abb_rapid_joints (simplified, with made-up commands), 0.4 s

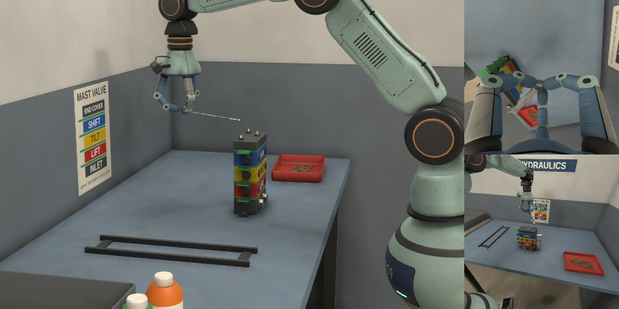R joints 37 27 67 7 78 35, 454 -332 238, 0 0 -100, 29 -96 0, 14, tips 0 -17 132, 11 6 130, -12 9 132. Torso joints 199. Base. Camera 605 1311 505, -16 -96 -22, -99 16 0
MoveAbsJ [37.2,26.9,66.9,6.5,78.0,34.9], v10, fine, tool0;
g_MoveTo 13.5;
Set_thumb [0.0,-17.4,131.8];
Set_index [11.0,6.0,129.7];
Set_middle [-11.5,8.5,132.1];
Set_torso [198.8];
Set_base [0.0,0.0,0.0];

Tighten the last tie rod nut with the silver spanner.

MoveAbsJ [38.3,28.3,64.1,6.3,79.3,44.7], v50, fine, tool0;
g_MoveTo 0.6;
Set_thumb [0.0,-3.9,122.6];
Set_index [0.0,-1.0,121.7];
Set_middle [-0.5,-7.4,118.1];
Set_base [-0.1,0.0,0.0];
